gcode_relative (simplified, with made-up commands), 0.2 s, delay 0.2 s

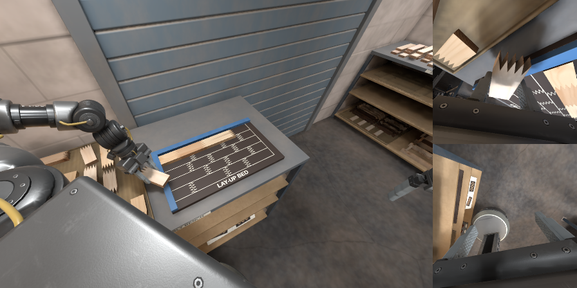R 505 -330 231, 0 0 -100, 0 -100 0, 110. L 302 426 74, 5 -44 -90, 99 12 0, 47. Base. Head 29 49. Camera 119 38 647, 58 32 -75, 48 -88 0

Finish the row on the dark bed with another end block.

T2 G91 G1 X43.6 Y-19.1 Z0.6 A-0.1 B0.3 C4.8 S33.0
